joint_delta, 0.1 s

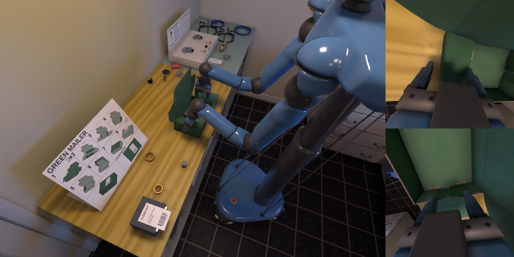R joints -11 17 89 0 -105 -81, 531 -129 85, 2 0 -100, 100 2 2, 67. L joints -11 5 101 4 -88 12, 521 114 78, 30 -13 -95, -2 -99 13, 78. Torso joints 845. Base. Camera 208 802 1003, 23 -57 -79, -91 -41 3

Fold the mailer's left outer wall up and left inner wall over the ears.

R501500482501510499502 L490478485486572503464 B500500500
